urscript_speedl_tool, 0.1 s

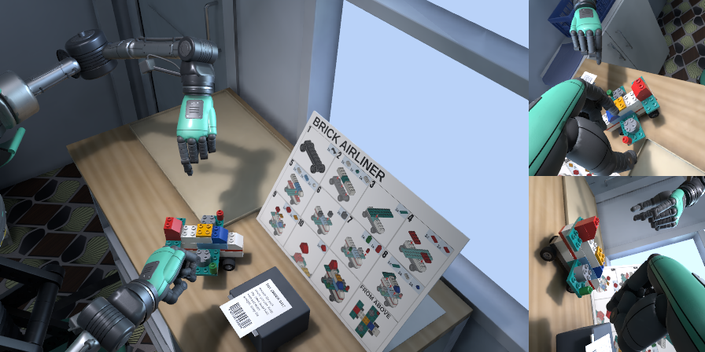R -133 751 518, 57 76 32, -6 -35 94, 0, tips 21 44 80, 17 47 124, 6 44 75, -10 40 66, -22 39 60. L -152 683 767, -2 100 0, 2 0 100, 34, tips 15 -13 125, 15 -80 125, 6 -43 74, -10 -41 66, -21 -39 60. Base. Camera 1717, 0 69 72, 100 0 0

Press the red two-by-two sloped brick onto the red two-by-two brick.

speedl(in_tool([0.005, -0.019, -0.001, -0.04, -0.22, -0.06]), a=5) # right
rq_move(255) # right
set_thumb([0.000, 0.000, 0.000]) # right
set_index([0.000, 0.000, 0.000]) # right
set_middle([0.000, 0.000, 0.000]) # right
set_ring([0.000, 0.000, 0.000]) # right
set_little([0.000, 0.000, 0.000]) # right
speedl(in_tool([0.000, 0.000, 0.000, 0.00, 0.00, 0.00]), a=5) # left
rq_move(164) # left
set_thumb([0.000, 0.000, 0.000]) # left
set_index([0.000, 0.000, 0.000]) # left
set_middle([0.000, 0.000, 0.000]) # left
set_ring([0.000, 0.000, 0.000]) # left
set_little([0.000, 0.000, 0.000]) # left
set_base([0.000, 0.000, 0.00])
